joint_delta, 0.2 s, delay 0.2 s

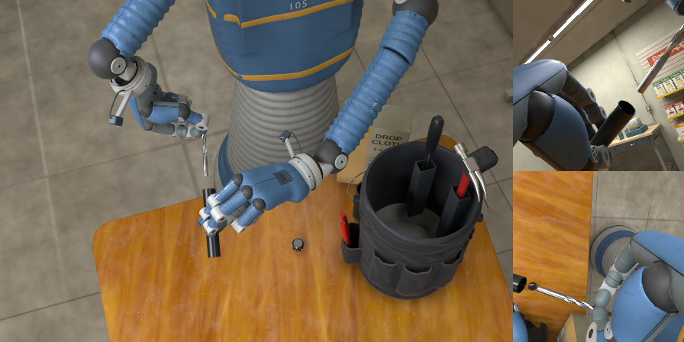R joints 145 -11 -50 97 49 -94 67, 590 -380 390, 31 81 -49, -47 -32 -82, 0, tips 30 60 176, 33 85 179, 11 72 100, -18 69 89. L joints 102 -10 53 56 -86 32 36, 791 -413 306, 22 -81 -54, -30 47 -83, 21, tips 26 -50 198, 42 -97 200, 12 -98 199, -19 -69 90. Torso joints 344. Camera 1625 -503 1782, -53 12 -84, 28 96 -4

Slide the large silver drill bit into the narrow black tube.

R489502506496523530484500t501506497i501495497m500500500r500500500 L500500500499500500500485t502484496i499510497m500506498r500500501
